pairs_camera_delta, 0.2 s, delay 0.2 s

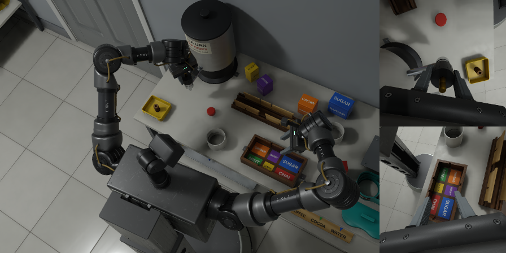R 355 70 1743, -38 38 84, 9 -89 44, 50. L -12 -203 1947, 17 45 88, -87 48 -8, 43. Base. Camera 2540, -17 -45 -88

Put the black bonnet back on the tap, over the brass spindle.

R: position x=+0 y=-1 z=+0 rotation rx=-0.1 ry=+0.1 rz=+0.0 | L: position x=+0 y=+1 z=+4 rotation rx=+6.4 ry=+16.8 rz=+32.9 grip=+15 | base forward=+0 left=+0 turn_left=+0.0
